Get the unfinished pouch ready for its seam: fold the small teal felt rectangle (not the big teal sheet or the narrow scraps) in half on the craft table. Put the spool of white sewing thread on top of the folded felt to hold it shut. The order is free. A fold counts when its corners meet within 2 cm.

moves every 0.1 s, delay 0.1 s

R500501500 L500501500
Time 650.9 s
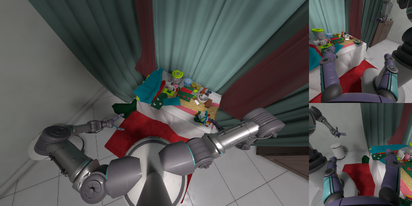C562 R577642289412507547547505588083t500450596i508549597m492549597e596588278 L452654299598507518519492402083t500550596i508451597m492451597e405603264

R500504500 L500504500
R500510500e500509500 L500510500e500509500
R500518500e499517500 L500518500e500517499
R500524500e500522500 L500524500e500522500
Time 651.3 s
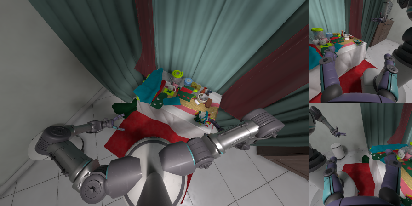C562 R577644289412507547547505588083t500450596i508549597m492549597e596589278 L452656299598507518519492402083t500550596i508451597m492451597e405604264

R500526500e501523500 L500526500e500523501
R500524500e501522500 L500524500e500522501
R500521500e500519500 L500521500e500519500
R500519500e499517500 L500519500e500517499
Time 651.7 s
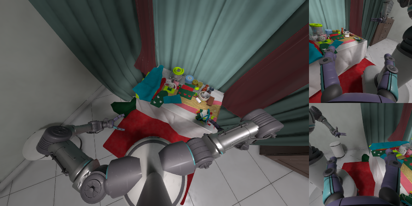C562 R578644290412507547547505588083t500450596i508549597m492549597e598588279 L453656300598507518519492402083t500550596i508451597m492451597e406604265

R500514500e497513501 L500514500e499513498
hold
hold
hold
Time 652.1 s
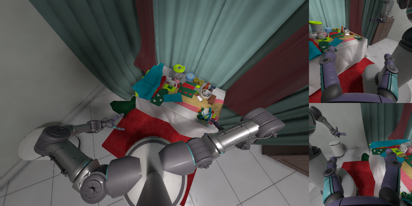C562 R575645288412507547548505588083t500450596i508549597m492549597e593591277 L450657299598507518518492402083t500550596i508451597m492451597e403606264

hold
hold
R493506516495505497500e493495510
R486511533491510494500e488490516
R483513539489512492500e485488517
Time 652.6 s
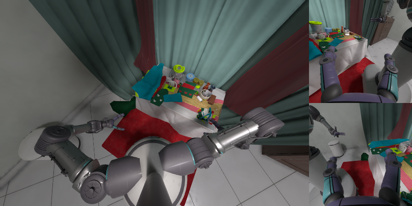C562 R574646291414510550551507586083t500450596i508549597m492549597e592591279 L450657299598507518518492402083t500550596i508451597m492451597e402607265

R484513539489513492500e483489518
R484514539489513492500e483489516
R483514539488512493500
R483514539489512493500
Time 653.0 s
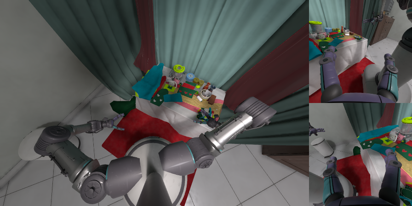C562 R567652309427529562567513573083t500450596i508549597m492549597e586586286 L450657299598507518518492402083t500550596i508451597m492451597e403606264

R484514539489512492500
R484514538489512492500
R484515539489513492500e482497516
R485516539489513492500e479500520
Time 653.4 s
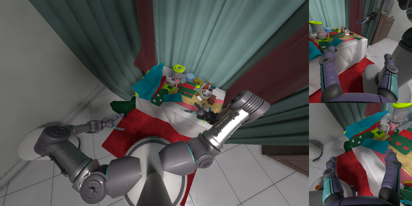C562 R560658326443547567580516557083t500450596i508549597m492549597e580583291 L450657299598507518518492402083t500550596i508451597m492451597e402606264

R484516538489512492500e475502522
R484517538489512492500e470504523
R485518538489513492500e465507524
R485519538489513493500e462510523
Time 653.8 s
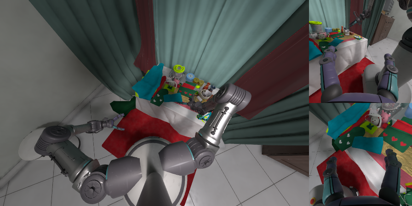C562 R553666343462565566591514538083t500450596i508549597m492549597e569585300 L450658299598507518518492402083t500550596i508451597m492451597e403607264

R484520538489512493500e462514520
R484522537489512492500e465520518
R485524534489512492500
R487529529489512493500
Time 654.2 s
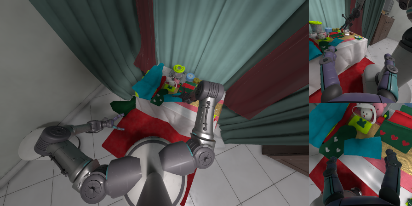C562 R546674360483579559598508518083t500450596i508549597m492549597e553591310 L450657299598507518518492402083t500550596i508451597m492451597e403606264

R490532523490512493500
R495521513494507495500
R499507505
hold
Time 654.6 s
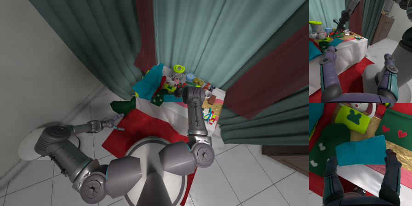C562 R542686369499587549600500503083t500450596i508549597m492549597e545605314 L450658299598507518518492402083t500550596i508451597m492451597e403607264

hold
hold
hold
R501517502499498498500t500501500i500499500m500499500
R502533504497496497500t500507503i500495502m500495502
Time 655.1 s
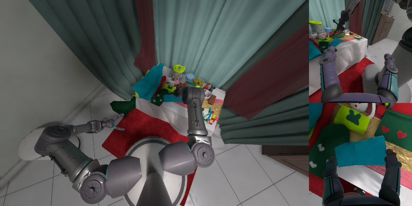C562 R542687370499587549600499503083t500450596i508549597m492549597e545606314 L450658299598507518518492402083t500550596i508451597m492451597e403607264

R503538505497495497500t500501500i500499500m500499500
R504535505497495497500t500505501i500496501m500496501
R503525503498497497500t500511502i500491502m500491502
R502514501t500498499i500501499m500501499
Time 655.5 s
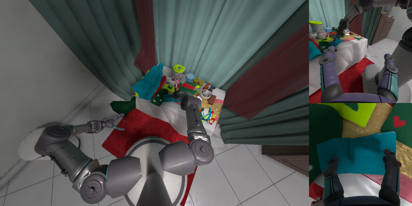C562 R544702372500590544599495510080t500455597i508545598m492545598e548624313 L450658299598507518518492402083t500550596i508451597m492451597e403607264

R500509500
R500509500
Rt500495498
R499506499t500496498
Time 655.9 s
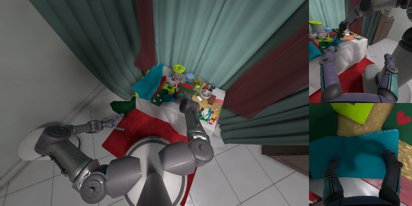C562 R544705373500589545599495510080t500455597i508546597m492546597e547631311 L450658299598507518518492402083t500550596i508451597m492451597e403607265

Rt500495498
Rm500502500 L500501500
R500505498499501499500t500494498
R505505496496505499500
R510504493493509499500t500494498
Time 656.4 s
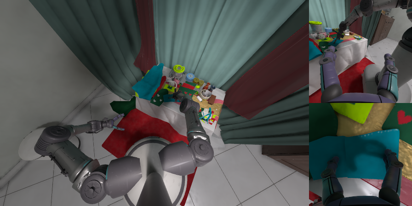C562 R544705372500590544599495510082t500454596i508547597m492547597e548631311 L450658299598507518518492402083t500550596i508451597m492451597e403607265

R514503490492512500500m500501499
R517503489492514500500
R518503489493515501500t500499500
R518503488493515502500t500501501 L500501500
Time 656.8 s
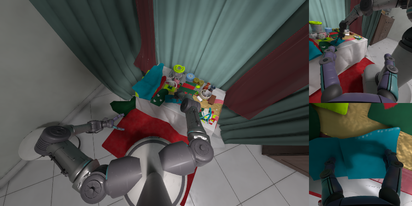C562 R550705369507594534600495494083t500448594i508547597m492546597e549630311 L450658299598507518518492402083t500550596i508451597m492451597e403607265

R517503488493514502500t500502501m500503499
R517503488494514502500t500503501
R517503488494515503500t500504501
R517503488494515503500t500504502
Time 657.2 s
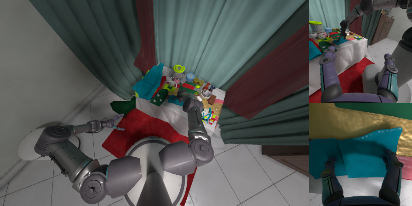C562 R557705364511597523596496473083t500448595i508547597m492546597e552628311 L450658299598507518518492402083t500550596i508451597m492451597e403607265

R517503488494515503500t500504502m500503500
R518503487494514503500t500505502e515501496
R519503485494513503500
R520503485494512504500t500506502
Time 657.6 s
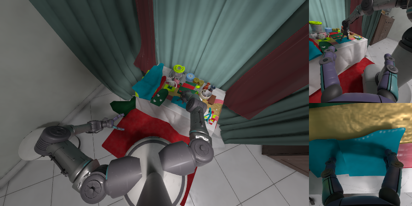C562 R564705359510599513588497453083t500449595i508547597m492548597e557628310 L450657299598507518518492402083t500550596i508451597m492451597e403607264

R519503485495508504500
R516503486495503503500t500506502m500501499
R510503491497501502500
hold
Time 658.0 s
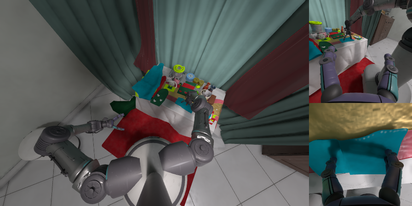C562 R572705353506600504583498444083t500451596i508547597m492548597e563628308 L450657299598507518518492402083t500550596i508451597m492451597e403606264

Rt500506502
hold
R500503499500501500500
R500503499499506500500t500506502m500499500
R501502499499510500500
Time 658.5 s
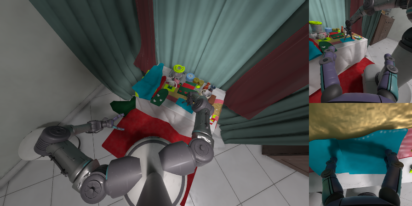C562 R573705352504600504582498443083t500451596i508547597m492549596e564627308 L450657299598507518518492402083t500550596i508451597m492451597e403606264

R500499500500508500500t500506502
R499495500500503499500
R495495501500499499500
R492498501500498500500t500498499
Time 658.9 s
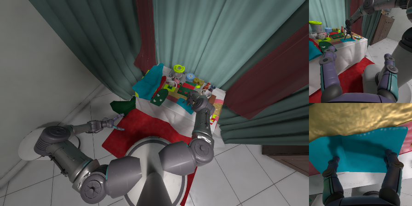C562 R572704352505600503576498435080t500456597i508547597m492548596e564626308 L450657299598507518518492402083t500550596i508451597m492451597e402606264

R494503501t500496498
R498506500t500495498
R500507500t500497499
R500506500
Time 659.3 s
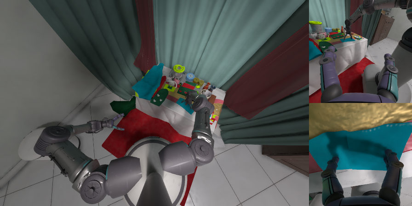C562 R570704352505600503577498437083t500454596i508547597m492548596e563626309 L450657299598507518518492402083t500550596i508451597m492451597e402606264

R500504500
Rm500500501
hold
Rm500499501
Rt500502500i500497500m500497500
Rt500505500i500494500m500495500
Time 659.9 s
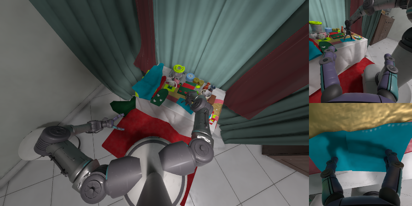C562 R570705352505600503577498437083t500453596i508547596m492547596e563627309 L450657299598507518518492402083t500550596i508451597m492451597e403606264

hold
Rt500506501i500494501m500493501
Rt500506501i500494501m500493501
Rt500506501i500493501m500493501
Rm500493501
Rt500506501m500493501
Ri500494500m500493501
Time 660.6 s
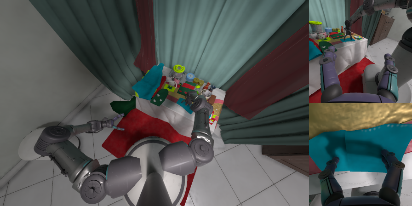C562 R570705352505600503577498437075t500456595i508540596m492543596e563627309 L450657299598507518518492402083t500550596i508451597m492451597e403606264

Rm500493501
Rt500505501i500494501m500493501
Rt500506501i500494501m500493501
Ri500494501
Rm500493501
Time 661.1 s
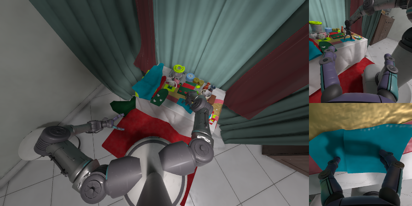C562 R570705352505600503577498437070t500458595i508537597m492540596e563627309 L450657299598507518518492402083t500550596i508451597m492451597e403606264

Rt500506501
Ri500495500
Ri500495500m500493500
R500504499t500506500i500495500
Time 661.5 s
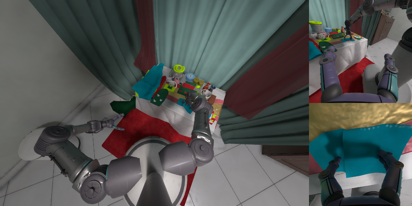C562 R570705352505600503577498437067t500459596i508536597m492539596e563627309 L450657299598507518518492402083t500550596i508451597m492451597e403606264

Ri500494500
Rm500493501
Rt500506501i500494501m500492501
hold
Rt500506501i500494501
hold
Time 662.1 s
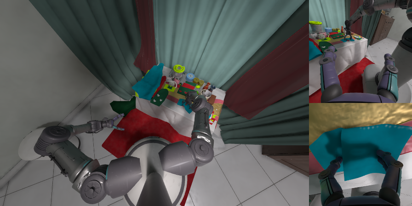C562 R570705352505600503577498437061t500462596i508533597m492536596e563627309 L450657299598507518518492402083t500550596i508451597m492451597e403606264

Ri500495500
Rt500506500
Ri500495500m500498501
Ri500495500
Rt500505500
Ri500495500m500498500
Rt500505500i500495500
Rt500505501
Ri500494501m500499501
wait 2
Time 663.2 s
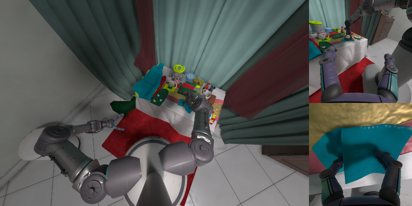C562 R570705352505600503577498437056t500466596i508531597m492536596e563627309 L450657299598507518518492402083t500550596i508451597m492451597e403606264

Ri500495500
Ri500500499
Rt500508500i500494500m500493501
Rt500526495i500480497m500479499
Rt500539485i500469492m500466494
Rt500539480i500467488m500463490
R499504500t500528480i500471486m500463485
